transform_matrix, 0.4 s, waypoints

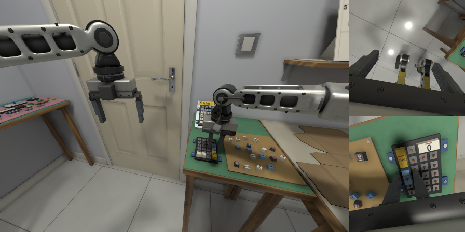R 482 -162 27, 0 0 -100, 24 97 0, 25. L 447 164 172, 0 0 -100, 0 -100 0, 110. Base. Camera 131 0 354, 88 0 -48, 0 -100 0
right matrix: -0.971 0.237 -0.003 0.482 0.237 0.971 -0.002 -0.162 0.002 -0.003 -1.000 0.027; gripper: 0.025
left matrix: 1.000 0.000 -0.001 0.447 0.000 -1.000 -0.001 0.164 -0.001 0.001 -1.000 0.172; gripper: 0.110
base: 0.000 0.000 0.000

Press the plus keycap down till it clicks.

right matrix: -0.972 0.236 -0.002 0.482 0.236 0.972 -0.002 -0.161 0.001 -0.003 -1.000 0.037; gripper: 0.022
